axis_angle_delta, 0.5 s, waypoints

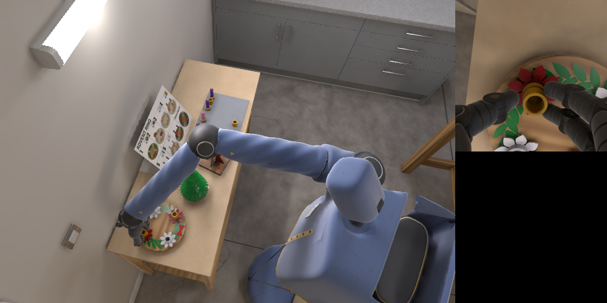R 780 303 76, 1 0 -100, 47 -88 1, 29, tips 0 -26 176, 15 25 178, -15 25 178. Base. Camera 244 424 1576, 25 -42 -87, -85 -52 1

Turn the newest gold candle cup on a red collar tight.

position: 0.0 0.0 0.0; rotation: 0.17 0.14 -0.97 0.3; gripper: 0.5; thumb: 0.0 1.1 -0.4; index: 0.0 -0.8 -0.3; middle: 0.0 -0.9 -0.2
base: 0.0 0.0 0.0
